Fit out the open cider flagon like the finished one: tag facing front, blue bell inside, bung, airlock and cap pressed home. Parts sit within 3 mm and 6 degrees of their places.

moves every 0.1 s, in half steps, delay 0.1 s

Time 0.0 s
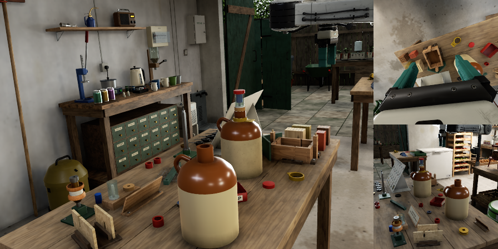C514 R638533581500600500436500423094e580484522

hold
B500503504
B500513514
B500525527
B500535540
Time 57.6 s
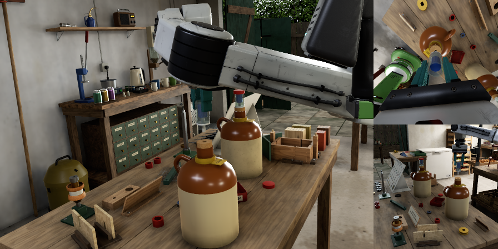C514 R509547470500600500453500588037e507507389

R500504500
hold
hold
hold
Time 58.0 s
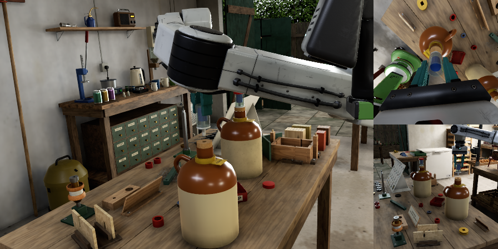C514 R508548470500600500453500588037e507507389

hold
hold
hold
R500498500
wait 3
R502512501
R502524501
R502528501
R502526501
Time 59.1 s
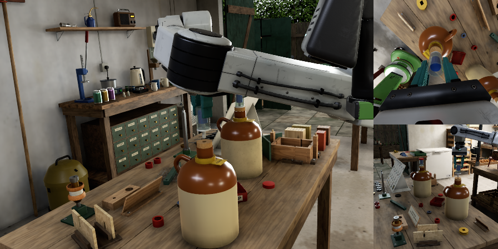C514 R509552470500600500453500588037e506510389

R500526500
R500526500
R500524500e498508496
R500524500
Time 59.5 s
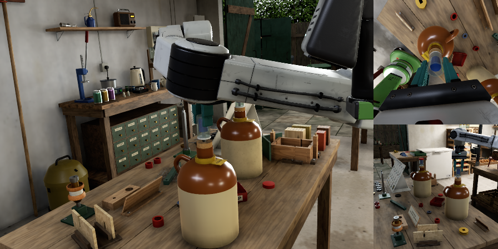C514 R509557470500600500453500588037e505513389

R501524498
R500530500498500499500
R500532500
hold
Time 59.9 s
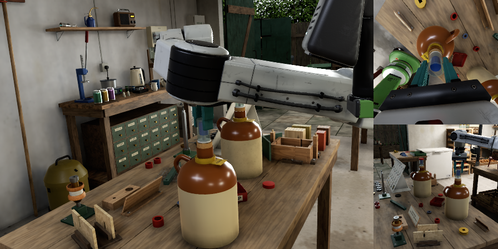C514 R509558470500600500453500588037e505513389

hold
R500518500
R500508500
R500502500
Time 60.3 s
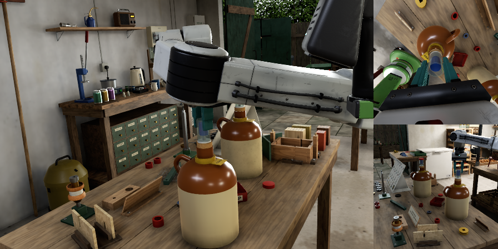C514 R509558470500600500453500588037e505513389

R502496501
hold
hold
R502496501500500500512
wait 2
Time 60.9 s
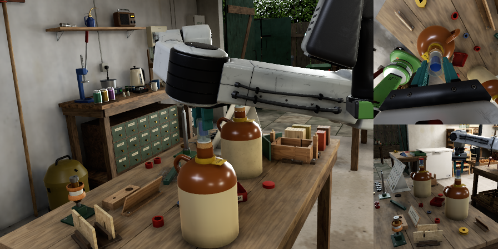C514 R509558470501600500453500588042e505513389

hold
hold
hold
R500490500
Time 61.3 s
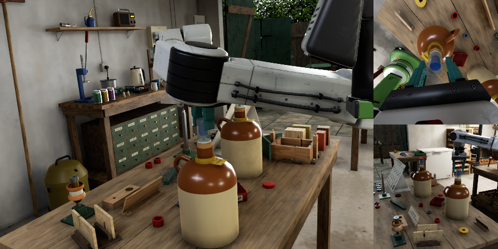C514 R509558470500600500453500588049e505513389

R500474500e504480501
R513460506500500500516
R536454521
R559464541
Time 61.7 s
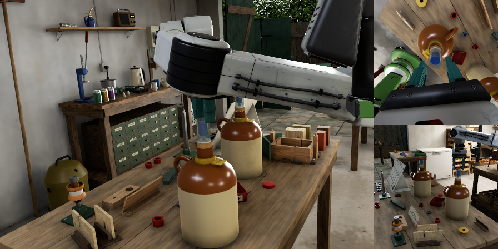C514 R514549473500600500453500588053e506508391

R577484558e508482565
R583504567e510486576
R581516573e512496584
R576524577e514504588
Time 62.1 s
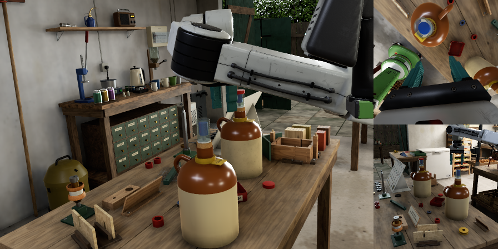C514 R529550486500600500453500588065e508505407

R571530578e518508589
R567536580
R563542580
R557550581
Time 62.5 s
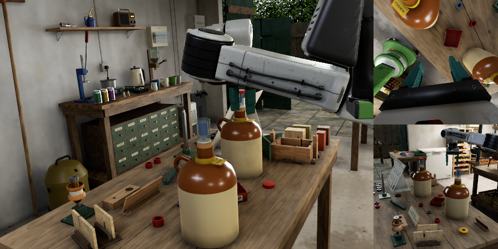C514 R545559505500600500453501588065e513509427

R552554582e533526584
R545560580e537526579
R542562578
R540568574
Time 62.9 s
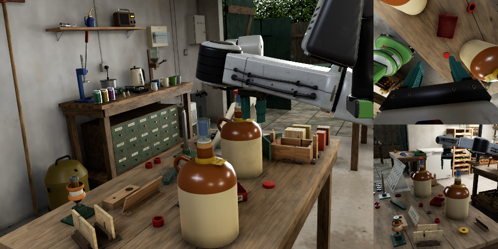C514 R554570520500600499453501588065e521515445

R536574572
R533580567
R531586561e545548556
R531592551e543544547
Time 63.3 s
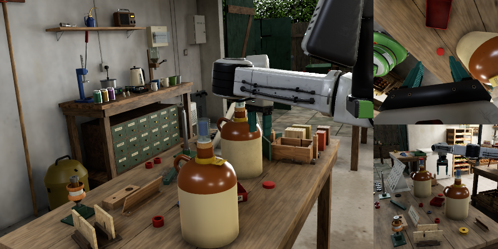C514 R562588535501600499453501588065e531526459

R527598539
R524602525
R522604514
R517604507e520556513
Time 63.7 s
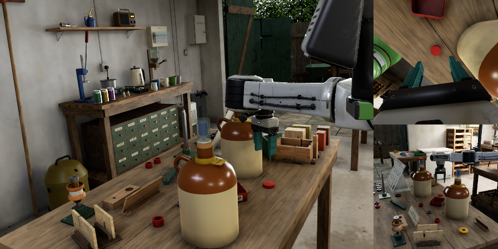C514 R567610541500600499453501588065e538539465

R513600502e517554507
R506584499e514546504
R503562499e511532502
R500536500
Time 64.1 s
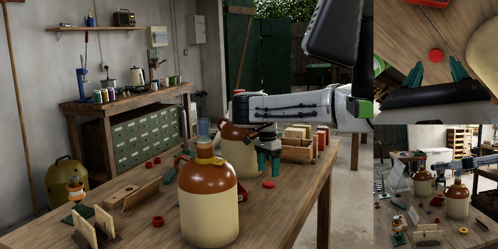C514 R569628541500600500453501588065e541548467

R500518500
R500506500
R500502500
hold
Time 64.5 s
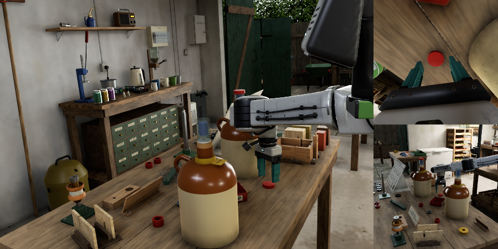C514 R569631541500600500453500588065e542550467

hold
R500512500
R498528499
R499534497
R500530500
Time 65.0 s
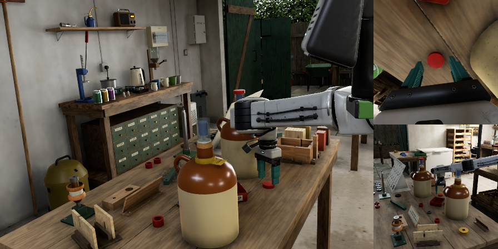C514 R569635541500600500453500588065e543553467

R500518500
hold
hold
R500498500500500500468
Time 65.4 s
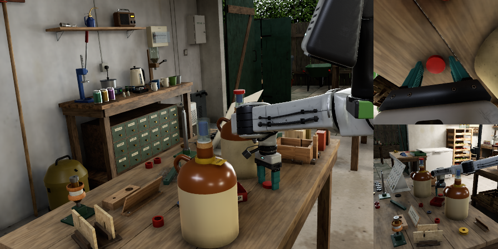C514 R569638541500600500453500588065e543555467

hold
hold
hold
hold
hold
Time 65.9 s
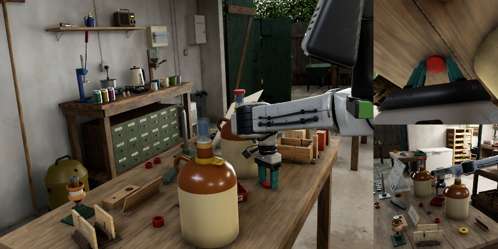C514 R569638541500600500453500588045e543554467

hold
hold
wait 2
R500484500
R500464500
